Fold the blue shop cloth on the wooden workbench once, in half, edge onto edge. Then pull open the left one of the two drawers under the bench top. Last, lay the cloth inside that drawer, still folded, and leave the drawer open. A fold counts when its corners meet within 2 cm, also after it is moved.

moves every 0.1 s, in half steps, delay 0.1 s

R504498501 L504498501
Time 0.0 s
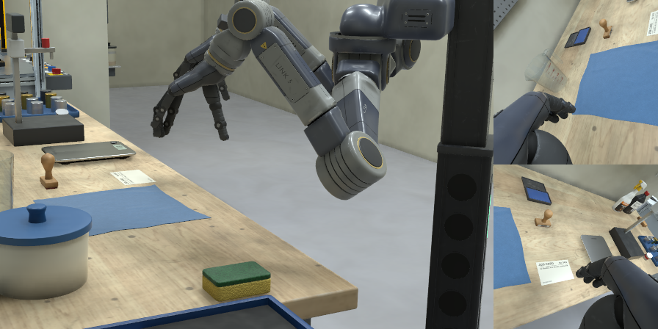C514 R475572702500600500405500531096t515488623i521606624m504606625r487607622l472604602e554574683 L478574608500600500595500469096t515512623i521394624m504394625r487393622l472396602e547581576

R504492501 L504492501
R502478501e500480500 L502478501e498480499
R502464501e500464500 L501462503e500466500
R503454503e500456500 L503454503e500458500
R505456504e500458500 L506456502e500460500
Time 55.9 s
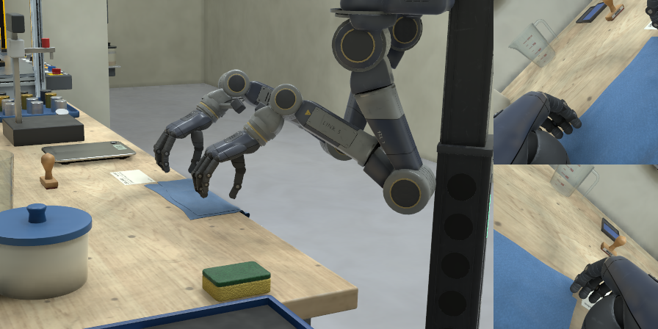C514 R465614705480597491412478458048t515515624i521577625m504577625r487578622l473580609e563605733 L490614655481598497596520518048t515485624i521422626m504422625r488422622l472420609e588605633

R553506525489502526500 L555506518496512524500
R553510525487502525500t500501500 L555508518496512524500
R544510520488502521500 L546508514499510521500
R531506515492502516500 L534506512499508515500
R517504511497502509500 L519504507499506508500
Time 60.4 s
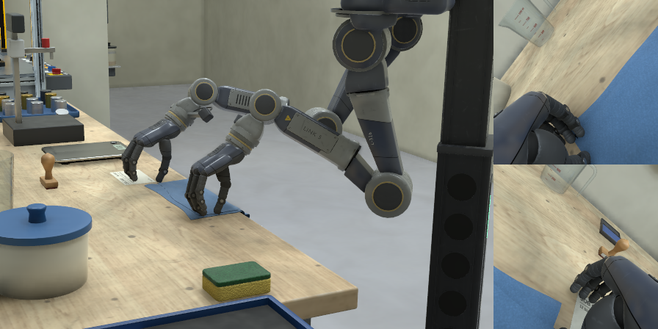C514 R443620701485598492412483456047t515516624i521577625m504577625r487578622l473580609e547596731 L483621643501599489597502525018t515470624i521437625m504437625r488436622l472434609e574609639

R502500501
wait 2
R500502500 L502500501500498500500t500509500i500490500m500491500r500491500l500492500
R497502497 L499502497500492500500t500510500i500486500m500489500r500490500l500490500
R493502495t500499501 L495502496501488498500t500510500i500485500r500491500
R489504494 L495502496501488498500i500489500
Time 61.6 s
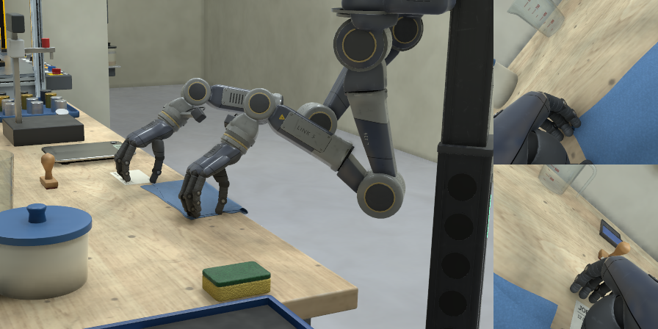C514 R438620699485599492412483456048t515515625i521577625m504577625r487578622l473580609e542591730 L481622642503599490592502539042t515481624i521422625m504426625r488426622l472424609e569610640

R489502494 Lt501483497i500508499m500504499
R493502495t499502499 Lt502479495i499511499m500505499
L503504499501500498500t501487497m500504499r500502500l501502500
Lt500497500i500504500m500503500r500504500l501504500
L504502499t498519504i500496501m500496501r500497500l500497500
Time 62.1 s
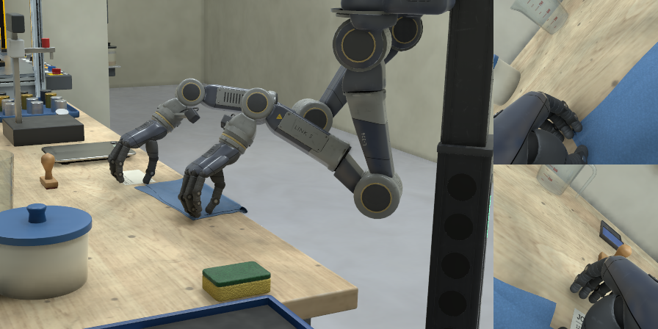C514 R436620697485599492412483456046t516517624i521577625m504577625r487578622l473580609e540590729 L481622642503599489592502540015t517461620i521431624m504431624r488430622l472428609e569610640

Li501495501m500495501
Li500494501l500495500
Rt498500500
Li500495501
Li500495501
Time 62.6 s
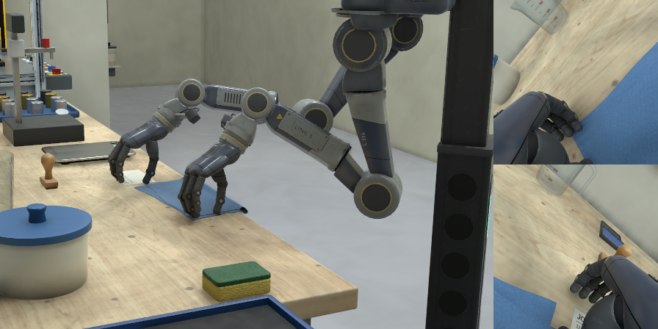C514 R436620697485599492412483456046t516517624i521577625m504577625r487578622l473580609e540590729 L481622642503599490592502540037t515480624i521428625m504427625r488426622l473424609e569610640

R502496501t498499501
R502486501
R501478498502496501500t500499500
R503480497504488499500t501500500
R507488498507480498500
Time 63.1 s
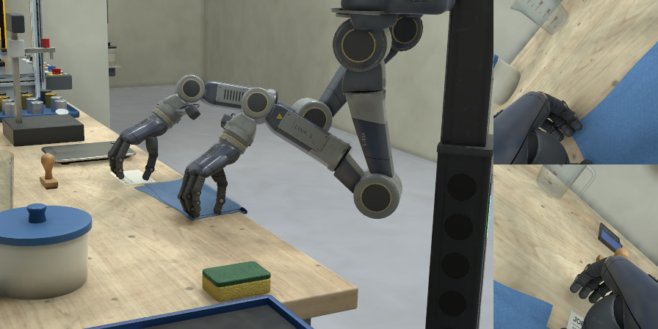C514 R436617697485599493414484452047t514516624i521577625m504577625r487578622l473580609e539589729 L481622642503599489592502540038t515480624i521426625m504427625r488426622l473424609e569610640

R509496499509472499500
R509498499509470499500
R510502497510470497500
R510502497510470497500 Li501496501
R510502497510470497500
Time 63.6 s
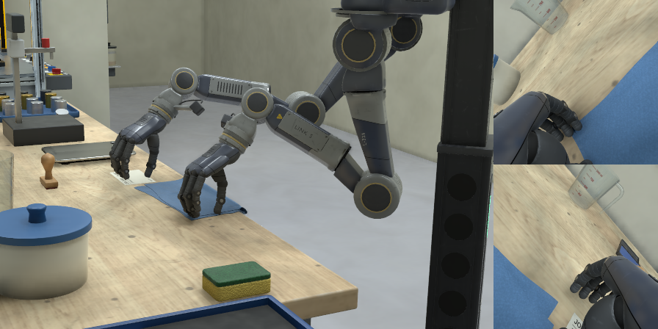C514 R439617697488599498430490429047t515516625i521577625m504577625r487578622l473580609e535585731 L481622642503599489592502540039t515480624i521426625m504427625r488426622l473424609e569610640

R510502497510470497500
R510502497510470497500
R509500499509470499500 Li500498500
R509500499507476498500
R507502498505484498500
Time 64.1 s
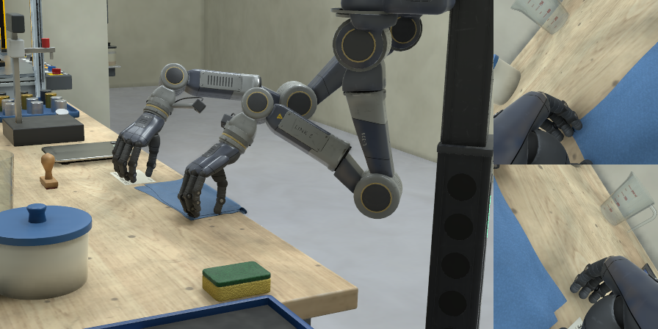C514 R441618696490599504452499412047t515516625i521577625m504577625r487578622l473580609e530579732 L481621642503599489592502540039t515480624i521426626m504427625r488426622l473424609e569610640

hold
hold
R502500501499504502500t500502500i500498500m500499500r500498500l500498500
R503500499501510503500t500510500i500490500m500490500r500490500l500490500 Li500498500
R505502498501514503500t500512500i500488500m500488500r500488500l500488500
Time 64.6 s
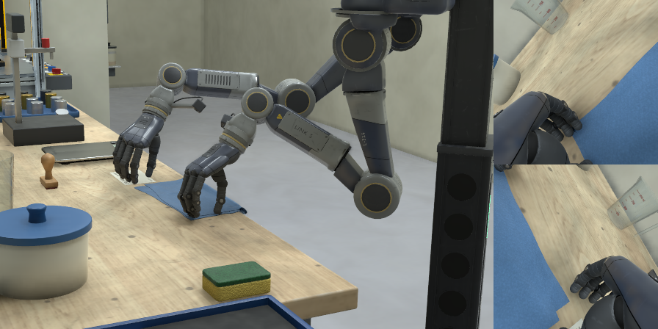C514 R441618696490599505451500413042t515518625i521575626m504575625r487576622l472578609e530579732 L481622642503599489592502540039t515480624i521426625m504427625r488426622l473424609e569610640

R505502498502514505500t500508500i500492500m500492500r500492500l500493500 Li500499500
R503504497502514505500t501506498i500497499m500499499r500494500l500495500 Li500499501
R503504497501514504500t500502500i500497500m500497500l500497500
R503506497501510503500t500504499i500497499m500498500
R503508499t501511498i500493499m500496500 Li500499500
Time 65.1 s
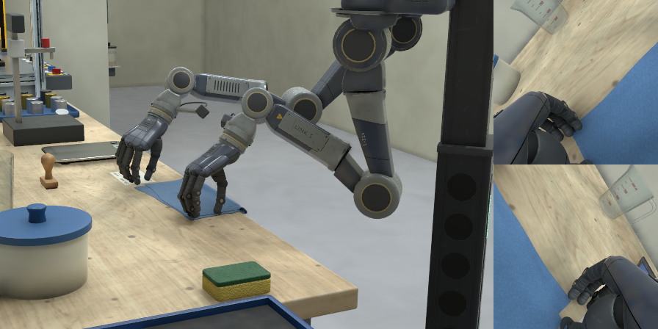C514 R441620695487599508441499419020t515529624i521564625m504565625r487565622l472567609e534584731 L481621642502599489592502540039t515480624i521426626m504427625r488426622l473424609e569610640

R502508501t500501500i500499500m500499500
R502508501t500503500i500498500m500499500
Rt499495502i500503501
Li500500501
hold
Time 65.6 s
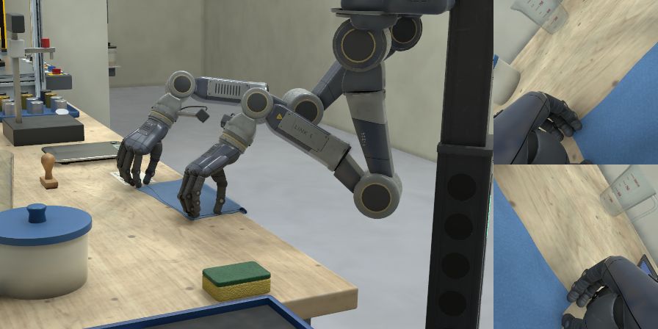C514 R441621695487599508441499419019t515530625i521564625m504564625r487565622l472567609e535584731 L481621642502599489592502540039t515480624i521426626m504427625r488426622l473424609e569610640

hold
hold
Li500500499
R502500501
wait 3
R501500498500498500500t500507499i500495500m500496500r500494500l500495500 L503504499501498498500
R495502496500492500500 L501504498501494498500
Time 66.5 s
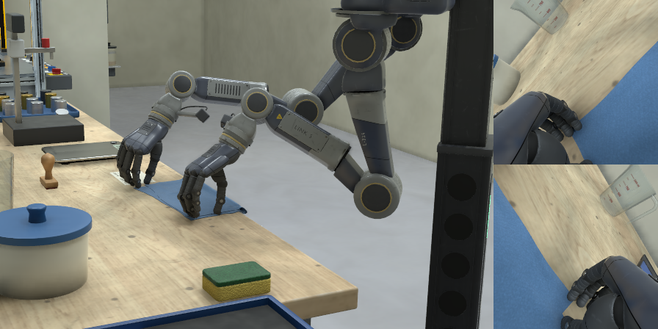C514 R441621695487599508441499419018t515531625i521563625m504564625r487564622l472566609e534584731 L481622642503599490591502540039t515480624i521426625m504427625r488426622l473424609e569610640

R494502494500488500500t500506500i500495500m500495500r500494500l500495500 L499504496501492498500
R491500495500488500500t500504500i500495500m500495500r500494500l500495500 L498504495501490498500
R491500495500488500500t500503500i500496500m500495500r500494500l500495500 L496502492498490499500
R491500495499490502500t500504500i500496500m500495500r500494500l500495500 L498502495498492499500
R493502495499492502500t500504500i500496500m500495500r500494499l500495500 L498504495501492498500i501498501
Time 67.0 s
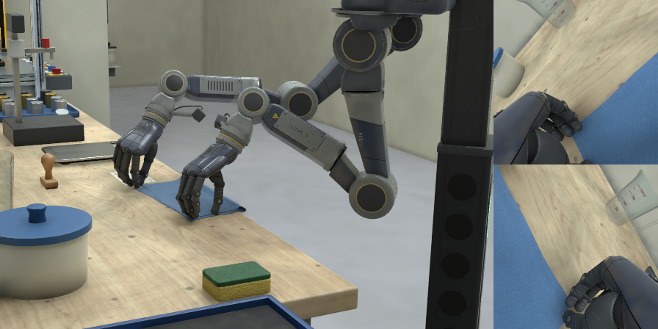C514 R439622693486599507451499413001t515539624i521553625m504556625r487554622l472558609e530579731 L480622641503599490588502548038t515480624i521428625m504427625r488426622l473424609e566611640

R495500496500492500500t500504500i500497501m500495500r500494499l500495500 L499504496501492498500
R495500496500492500500t500505500i500497500m500495500r500495500l501495500 L499504496i500496501
R497502497500494500500t500506500i500496499m500495500l501495500 L499504496500496500500
R499502497500496500500t500506500i500496499m500495500l500496500 L499502496501496498500i500495501
R498502499500496500500t501506498i500497499m500499499l500497500 L501502496499496497500i500495501
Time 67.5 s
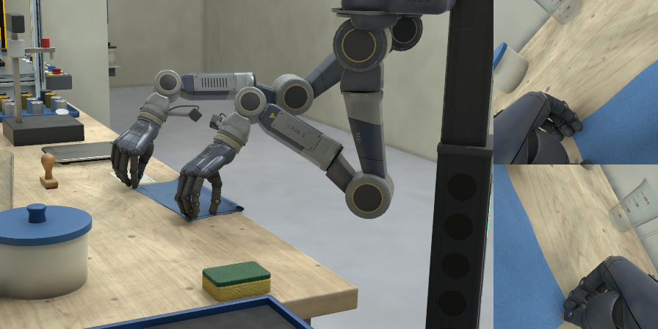C514 R437621692485599506456499410000t514541626i521551626m504549626r487547622l472550609e528575730 L479621640504599490586502552038t515480624i521428625m504427625r488426622l473424609e565611641

Rt502516495i499491497m501495498
Rt503525490i498486494m501493496
R503502499t503528489i498486494m501492497
Li499497501
hold
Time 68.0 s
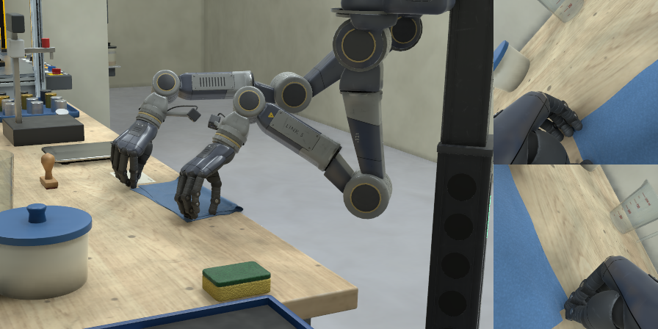C514 R437622692485599505457499410000t514544625i521550626m504548626r487547622l472549609e527574730 L479621640504599490585502553039t515480624i521426626m504427625r488426622l473424609e564611641

Rt504525490
hold
hold
Li500498500
hold
Li501498499
hold
hold
Li500499500
hold
hold
Lt501500500i500500501
hold
hold
L502504501
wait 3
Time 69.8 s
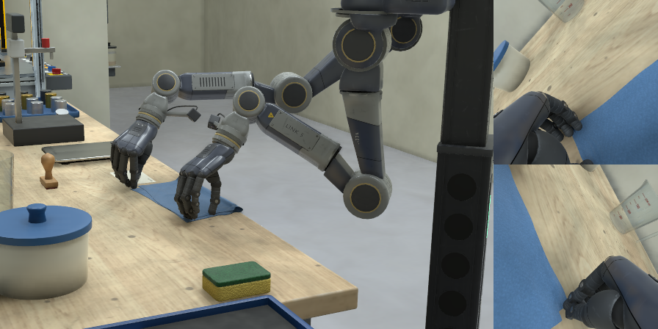C514 R437622692485599505457499410000t514544625i521550626m504548626r487547622l472549609e527574730 L479621639504599490585502553038t515480624i521426625m504427625r488426622l473424609e564611641

Li501500500
hold
hold
Lt500499500
hold
Lt499499500
Li499500500
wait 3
L499504497
L495502496501504498500t501501500
L489502496501506498500i501500500
L485502495500506500500
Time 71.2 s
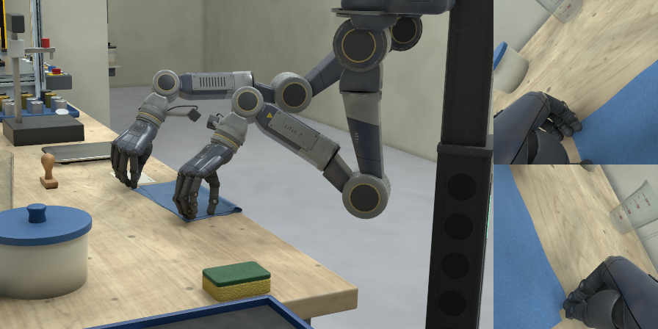C514 R437622692485599505457499410000t514544625i521550626m504548626r487547622l472549609e527574730 L477622639505599490586501550038t515480624i521428625m504427625r488426622l473424609e563611642

L485502495500506500500i501498501
L485502495500508500500
L488504493500508500500t500499500i500496501
L489504494
Li500495501
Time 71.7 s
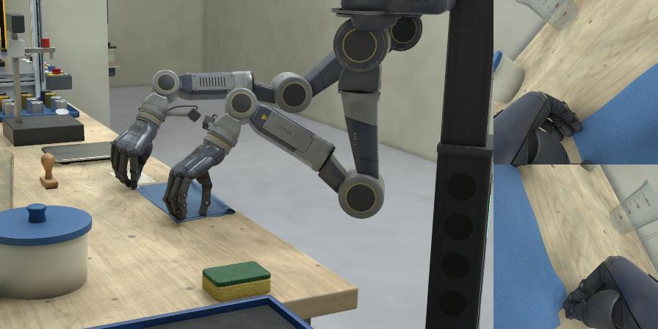C514 R437622692485599505457499410000t514544625i521550626m504548626r487547622l472549609e527574730 L473622637504599489589502546038t515480624i521429625m504427625r488426622l473424609e561611642

L498504499500502500500
hold
Li501496500
Li501496500
R502500501 L502502501
R502488501t503517493i499490496m501497497r500503500l500503500 L504486501i500496500
R502476501t502502497i500501499m500507500r500508500l499509500 L504470499
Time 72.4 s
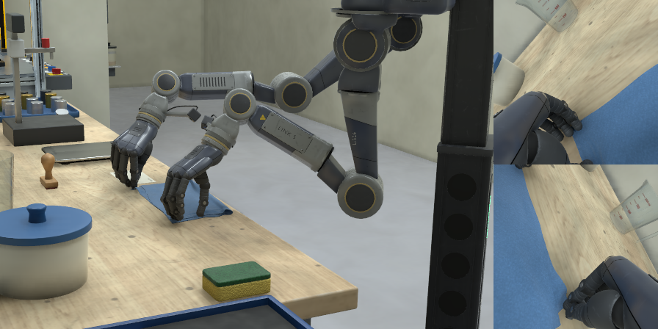C514 R437622692486599505457499410000t514544625i521550626m504548626r487547622l472549609e527574730 L473621637503599489589502546039t515480624i522425625m504427625r488426622l473424609e560611643

R504474501499504502500t501490500i500509500m500511500r500512500l499512501 L521460495503508503500i499500500
R508480503497510501500t501489500i500510501r501508499l500508500 L542462490505514508500i500503500
R514488503497514501500i500509500m500507500r500507500l500506500 L559472485507518511500
R514492503497516503500t500495500i499504500r500504500l501504499 L562478482508520513500
R509498503497514503500 L552482485507518511500i500501500
